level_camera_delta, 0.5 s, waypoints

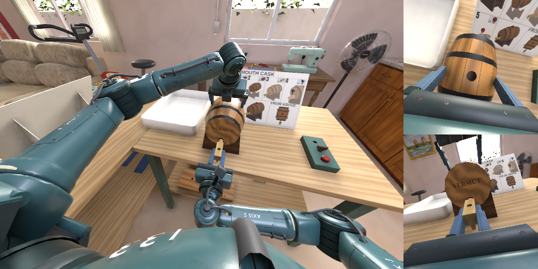R 61 374 329, 24 0 97, 97 -1 -24, 23. L 103 260 500, 13 86 50, 97 0 -24, 110. Base. Camera 486, 0 65 76, 100 0 0

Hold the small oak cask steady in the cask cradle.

R501500505500500500477 L500513500498500501500 B500500500
